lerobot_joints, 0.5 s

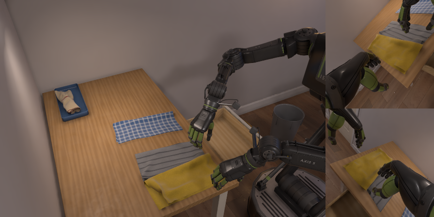R joints 65 37 -70 85 57 -54 28, 604 -133 877, 1 9 -100, 93 36 4, 45, tips 15 17 124, 21 77 126, 4 77 125, -12 77 121, -27 79 109. L joints 66 23 -71 71 58 -55 24, 620 57 857, -5 -9 -99, -91 42 1, 70, tips 15 -4 124, 21 -89 125, 4 -89 125, -13 -90 122, -28 -90 109. Torso joints 410. Base. Camera 1079 538 1672, -32 -73 -60, -90 42 -4
{"right_j1.pos": 65.3, "right_j2.pos": 36.5, "right_j3.pos": -70.4, "right_j4.pos": 84.5, "right_j5.pos": 56.5, "right_j6.pos": -54.5, "right_j7.pos": 28.5, "right_grip.pos": 47, "right_thumb_x.pos": 15.3, "right_thumb_y.pos": 16.9, "right_thumb_z.pos": 124.3, "right_index_x.pos": 20.6, "right_index_y.pos": 77.3, "right_index_z.pos": 125.6, "right_middle_x.pos": 4.2, "right_middle_y.pos": 77.1, "right_middle_z.pos": 125.3, "right_ring_x.pos": -12.4, "right_ring_y.pos": 77.5, "right_ring_z.pos": 121.4, "right_little_x.pos": -27.1, "right_little_y.pos": 79.5, "right_little_z.pos": 108.9, "left_j1.pos": 66.1, "left_j2.pos": 22.8, "left_j3.pos": -70.9, "left_j4.pos": 71.2, "left_j5.pos": 57.8, "left_j6.pos": -55.1, "left_j7.pos": 24.5, "left_grip.pos": 73, "left_thumb_x.pos": 14.8, "left_thumb_y.pos": -4.1, "left_thumb_z.pos": 124.1, "left_index_x.pos": 20.7, "left_index_y.pos": -89.4, "left_index_z.pos": 125.3, "left_middle_x.pos": 4.1, "left_middle_y.pos": -89.4, "left_middle_z.pos": 125.2, "left_ring_x.pos": -12.5, "left_ring_y.pos": -89.9, "left_ring_z.pos": 121.9, "left_little_x.pos": -27.5, "left_little_y.pos": -89.5, "left_little_z.pos": 108.8, "t1.pos": 410.3, "forward.pos": 0.0, "left.pos": 0.0, "turn_left.pos": 0.0}

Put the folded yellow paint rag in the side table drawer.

{"right_j1.pos": 65.3, "right_j2.pos": 36.2, "right_j3.pos": -70.4, "right_j4.pos": 83.7, "right_j5.pos": 57.1, "right_j6.pos": -54.2, "right_j7.pos": 27.9, "right_grip.pos": 47, "right_thumb_x.pos": 15.4, "right_thumb_y.pos": 16.4, "right_thumb_z.pos": 124.1, "right_index_x.pos": 20.4, "right_index_y.pos": 77.7, "right_index_z.pos": 125.2, "right_middle_x.pos": 4.3, "right_middle_y.pos": 76.5, "right_middle_z.pos": 125.2, "right_ring_x.pos": -12.7, "right_ring_y.pos": 77.6, "right_ring_z.pos": 121.4, "right_little_x.pos": -27.1, "right_little_y.pos": 79.5, "right_little_z.pos": 108.9, "left_j1.pos": 66.2, "left_j2.pos": 22.6, "left_j3.pos": -70.9, "left_j4.pos": 70.6, "left_j5.pos": 58.0, "left_j6.pos": -54.9, "left_j7.pos": 24.1, "left_grip.pos": 73, "left_thumb_x.pos": 15.0, "left_thumb_y.pos": -4.7, "left_thumb_z.pos": 124.1, "left_index_x.pos": 20.7, "left_index_y.pos": -89.6, "left_index_z.pos": 125.3, "left_middle_x.pos": 4.1, "left_middle_y.pos": -89.9, "left_middle_z.pos": 125.2, "left_ring_x.pos": -12.5, "left_ring_y.pos": -90.1, "left_ring_z.pos": 121.9, "left_little_x.pos": -27.4, "left_little_y.pos": -89.5, "left_little_z.pos": 108.8, "t1.pos": 410.4, "forward.pos": 59.7, "left.pos": -27.8, "turn_left.pos": -0.1}
